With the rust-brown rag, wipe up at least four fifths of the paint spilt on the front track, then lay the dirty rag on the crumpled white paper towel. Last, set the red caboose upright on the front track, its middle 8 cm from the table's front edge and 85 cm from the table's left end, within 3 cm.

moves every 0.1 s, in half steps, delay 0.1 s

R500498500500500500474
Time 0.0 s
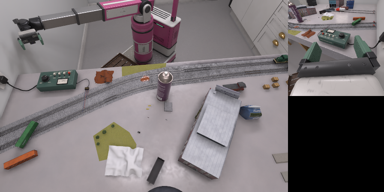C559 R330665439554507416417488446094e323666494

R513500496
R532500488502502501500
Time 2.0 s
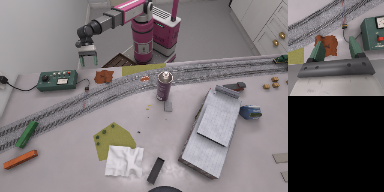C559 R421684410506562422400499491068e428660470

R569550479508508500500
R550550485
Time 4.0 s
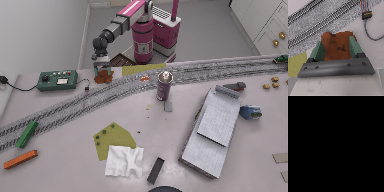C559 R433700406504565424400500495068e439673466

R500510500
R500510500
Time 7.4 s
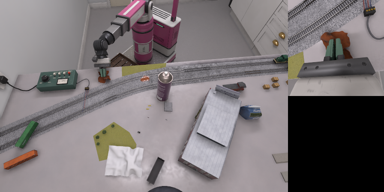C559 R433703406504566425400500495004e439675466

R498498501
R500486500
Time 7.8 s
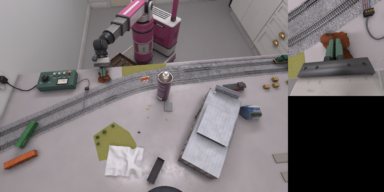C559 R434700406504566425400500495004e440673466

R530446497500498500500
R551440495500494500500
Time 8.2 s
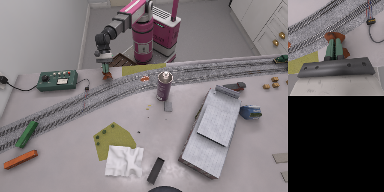C559 R442690405506566425400499492004e445665465

R593462491500484500500
R600472491500484500500
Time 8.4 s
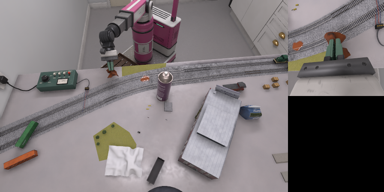C559 R452685404510566425401500486004e451660464

R602482490499484498500
R602490490499482498500
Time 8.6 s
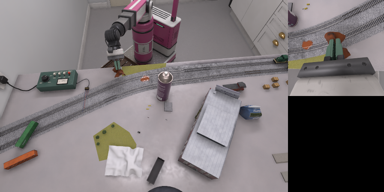C559 R466682403515566426402500480004e463657462

R602498490500482500500
R600510491500482500500
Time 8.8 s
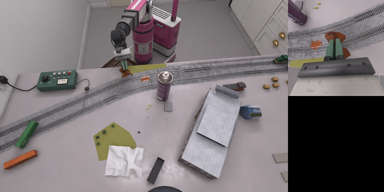C559 R474682402519566427403500475004e466657462

R596522492499484498500
R588538492499488498500
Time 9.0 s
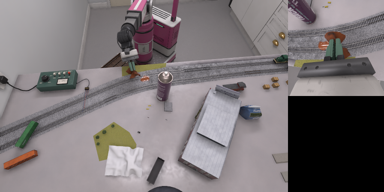C559 R486683401523566428405500469004e474658460

R573548493500490500500
R551552495
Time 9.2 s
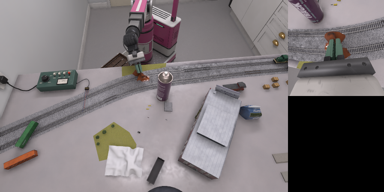C559 R495688400526566429406500465004e481661459

R529550498
R513540500
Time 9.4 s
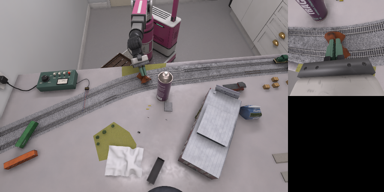C559 R500694400527566430407500464004e486666458

R502526501
R499512502
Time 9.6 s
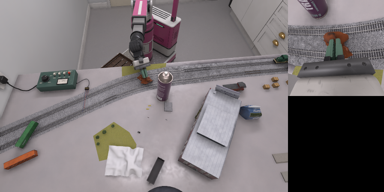C559 R501699400527566430407500464004e488672458

hold
R498498501500498500500
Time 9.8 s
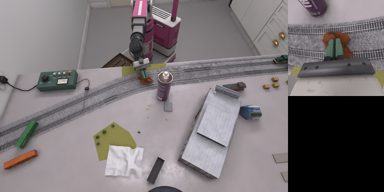C559 R501699400527566430407500464004e488672459

hold
hold
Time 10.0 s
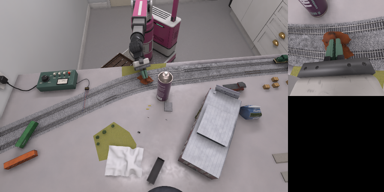C559 R501699400528566430407500463004e488672458

hold
hold
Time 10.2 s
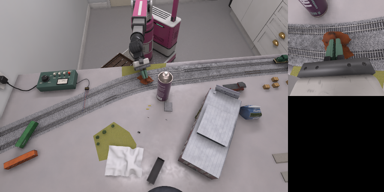C559 R501699400528566430407500463004e487672458

R498500501
R498504501
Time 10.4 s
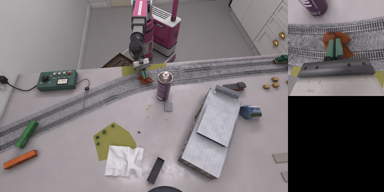C559 R501700400528566430407500463004e487672458

R498504501
hold
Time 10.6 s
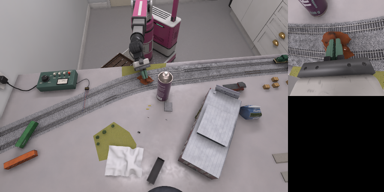C559 R501700400528566430407500463004e487673458

hold
R499498502
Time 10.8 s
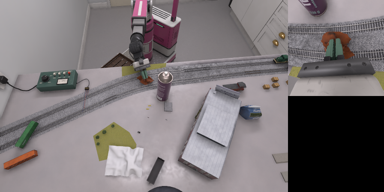C559 R501700400528566430407500463004e487673458

R501500504
R504500505
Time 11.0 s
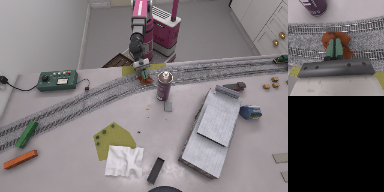C559 R501700400528566430407500463004e487673459

R505500503
R504498499
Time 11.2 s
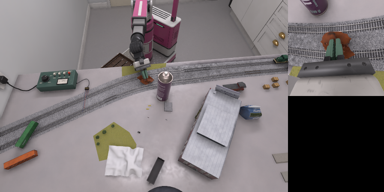C559 R502701401528566430407500463004e488673459

R500498494
R495500491
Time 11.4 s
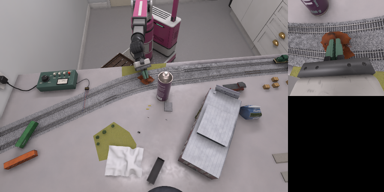C559 R502701400528566430407500463004e489673458

R489500491
R483498493
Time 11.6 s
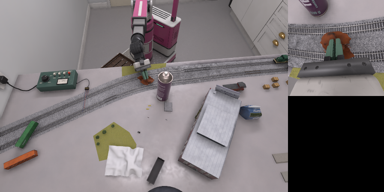C559 R502701399528566430407500463004e488673458

R482498495
R484500501
